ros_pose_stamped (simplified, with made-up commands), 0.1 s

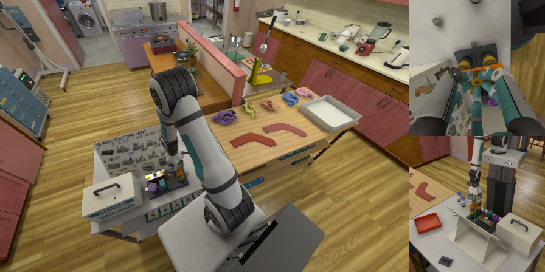R 474 -13 170, 0 0 -100, -15 99 0, 19, tips 0 -17 147, 17 -6 146, 10 15 146, -10 14 147, -17 -5 146. Base. Camera 3 139 1018, 50 -40 -77, -62 -79 0
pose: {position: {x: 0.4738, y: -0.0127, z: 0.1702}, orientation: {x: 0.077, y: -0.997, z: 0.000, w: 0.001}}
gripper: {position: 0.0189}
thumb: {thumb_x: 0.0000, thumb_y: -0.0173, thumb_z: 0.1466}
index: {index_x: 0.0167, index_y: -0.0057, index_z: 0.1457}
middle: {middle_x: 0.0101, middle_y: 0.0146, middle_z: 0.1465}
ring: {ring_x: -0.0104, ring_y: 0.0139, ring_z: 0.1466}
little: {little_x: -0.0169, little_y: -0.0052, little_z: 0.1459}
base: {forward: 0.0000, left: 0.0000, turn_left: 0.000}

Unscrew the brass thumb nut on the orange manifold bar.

pose: {position: {x: 0.4735, y: -0.0122, z: 0.1704}, orientation: {x: 0.301, y: -0.954, z: 0.000, w: 0.002}}
gripper: {position: 0.0043}
thumb: {thumb_x: 0.0000, thumb_y: -0.0009, thumb_z: 0.1368}
index: {index_x: -0.0023, index_y: 0.0023, index_z: 0.1327}
middle: {middle_x: -0.0019, middle_y: -0.0054, middle_z: 0.1325}
ring: {ring_x: 0.0029, ring_y: -0.0057, ring_z: 0.1326}
little: {little_x: 0.0041, little_y: -0.0002, little_z: 0.1329}
